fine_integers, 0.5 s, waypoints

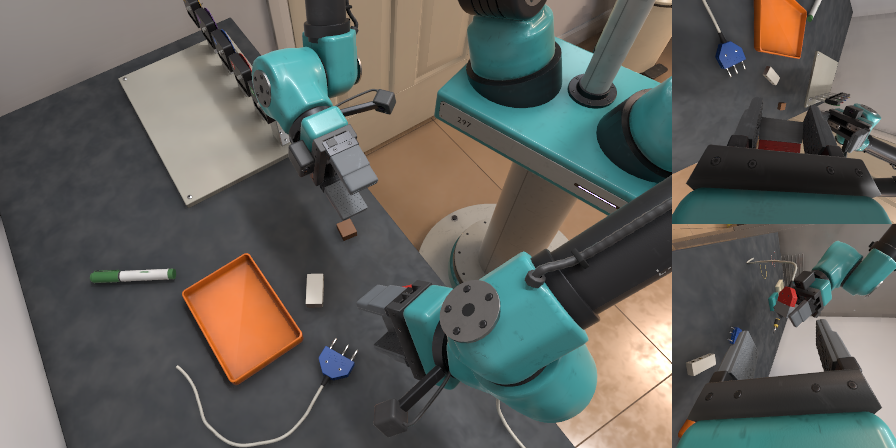R 553 -98 193, 32 92 -22, 1 23 97, 72. L 650 28 162, 11 -79 -60, -23 -61 76, 50. Camera 810 152 720, -34 -39 -86, -67 74 -7
55330,-9754,19313,3027,22586,17822,7226,64995,2803,16165,22228,-1955,2487,4965

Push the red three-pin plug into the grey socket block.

54606,-13676,20168,4035,23811,15036,7226,62724,428,13119,24879,-3909,4975,3969
